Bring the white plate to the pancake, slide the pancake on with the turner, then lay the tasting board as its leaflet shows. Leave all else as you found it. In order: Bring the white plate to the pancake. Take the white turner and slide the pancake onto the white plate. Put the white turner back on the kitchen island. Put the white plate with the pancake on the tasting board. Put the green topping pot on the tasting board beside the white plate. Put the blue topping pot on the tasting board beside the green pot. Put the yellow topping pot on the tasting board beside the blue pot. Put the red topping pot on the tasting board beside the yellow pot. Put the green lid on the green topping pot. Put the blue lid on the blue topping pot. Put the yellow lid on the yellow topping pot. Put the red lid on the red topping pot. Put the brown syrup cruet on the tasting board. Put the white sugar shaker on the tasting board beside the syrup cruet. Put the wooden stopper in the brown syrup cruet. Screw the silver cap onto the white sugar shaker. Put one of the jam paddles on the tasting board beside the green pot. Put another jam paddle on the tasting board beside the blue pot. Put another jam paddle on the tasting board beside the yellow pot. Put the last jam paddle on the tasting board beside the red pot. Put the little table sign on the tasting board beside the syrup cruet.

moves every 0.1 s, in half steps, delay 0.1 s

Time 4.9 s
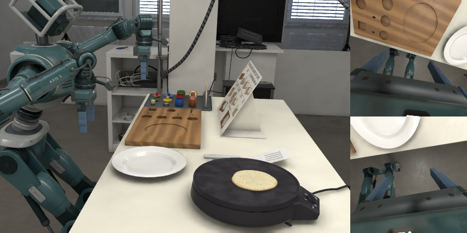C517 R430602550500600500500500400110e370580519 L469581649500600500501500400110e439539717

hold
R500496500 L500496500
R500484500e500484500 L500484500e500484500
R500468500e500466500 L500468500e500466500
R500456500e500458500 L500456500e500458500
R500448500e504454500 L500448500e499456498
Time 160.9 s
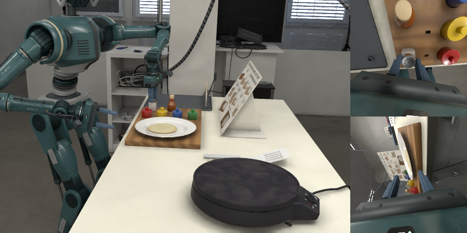C517 R440626632596525513475597496050e314596620 L475625714500600499453499412035e483546786

L500500500500600500500
L500500500500594500500e500488496
L500500500499558498500
L500500500502520499512
hold
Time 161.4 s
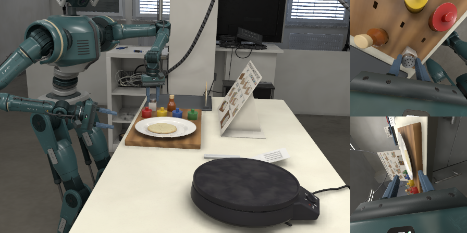C517 R440626632596525513475597496050e314596620 L475625714500600499403500475035e484543785

L502500499500500500500
hold
hold
hold
hold
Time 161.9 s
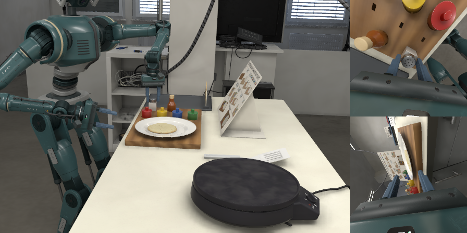C517 R440626632596525513475597496050e314596620 L475625714500600500403500476041e484543784

hold
L498500501500492500500
L500500500500456500500
L500500500500418500500
L501500502500402500500
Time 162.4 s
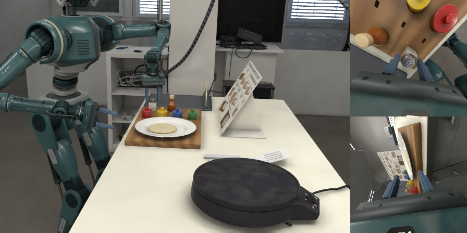C517 R440626632596525513475597496050e314596620 L475625714500600500407500463047e484544785

L501500502500400500500
L500500500500400500500e500504504
L500500500500398500500
L500500500500398500500
L500500500498398501500e499500503
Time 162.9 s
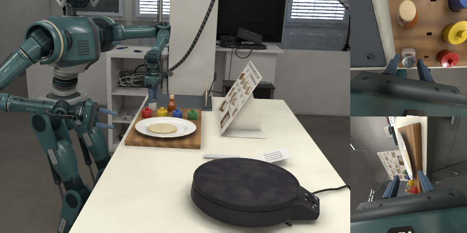C517 R440626632596525513475597496050e314597621 L475625714500600500477500403047e483546786

L500500500497398499500
L498500501500398500500
L498500501500400500500
L501500502500398500500
L500500500500398500500
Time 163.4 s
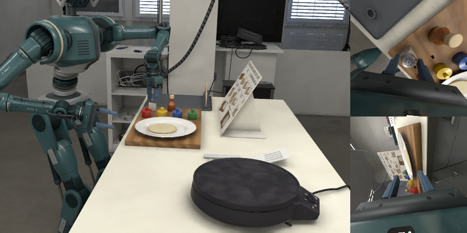C517 R440626632596525513475597496050e314597621 L475625714500600500560500420047e483548786

L500502500500398500500e502506499
L500500500498398501500
L500498500498400501500
L498500501500400500500e500504500
L499502498500400500500
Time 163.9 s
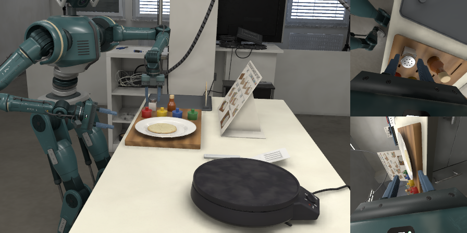C517 R440626632596525513475597496050e314597621 L475625714500600499599500515047e483550787

L499500498500398500500
L500500500500398500500
L500500500500398500500e500502500
L500500500500406500500
L500500500500442500500
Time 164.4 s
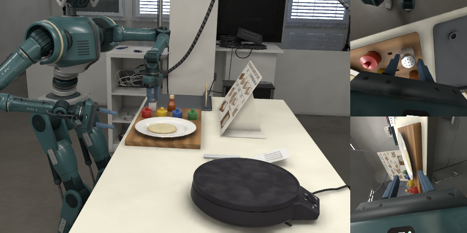C517 R440626632596525513475597496050e314597621 L475625714500600500544500590047e483552788

L500500500500478500500
hold
hold
L500500500500502500460
L500500500500502500460
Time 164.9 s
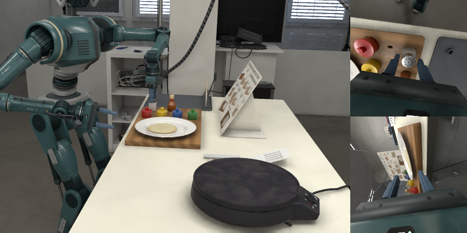C517 R440626632596525513475597496050e314597620 L475625714500600500519500598047e483552788

L500500500500500500460
L500500500500500500464
hold
hold
L500500500500544500500
L500502500500590500500
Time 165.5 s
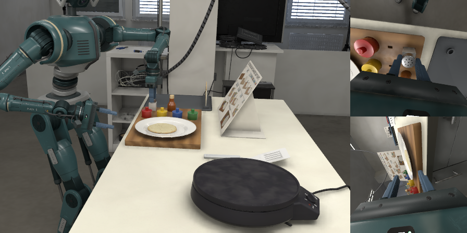C517 R440626632596525513475597496050e314597620 L475625714500600500519500598035e483552788

L500502500500604500500e502486499
L500502500500604500500
L500502500500606500500
L501502502500606500500
L501502502500606500500
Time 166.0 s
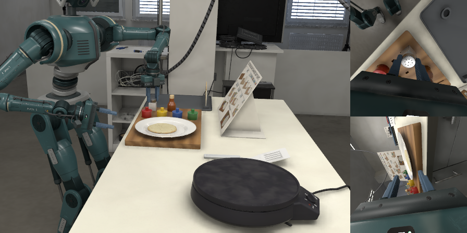C517 R440626632596525513475597496050e314596620 L475625714500600500590500543035e483550787

L500502500502606499500e503492497
L502502499502606499500
L503502501500606500500
L503502501500606500500e500490500
L502502499499606498500
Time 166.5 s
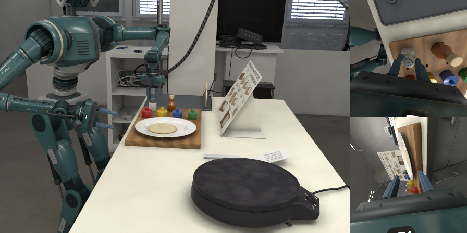C517 R440626632596525513475597496050e314597620 L475625714500600499584500446035e483549787

L502502499501604497500
L502502499502604499500
L502502499500606500500e501488497
L502502499500606500500
L502502499501604497500
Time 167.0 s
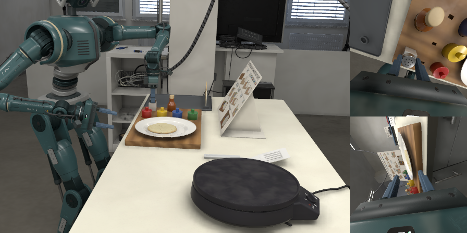C517 R440626632596525513475597496050e314597621 L475625714500600500509500400035e483546786

L502502499499604498500
L502502499500598500500
L502502499502590499500e502490495
L502502499501580497500
L502500499499572498500
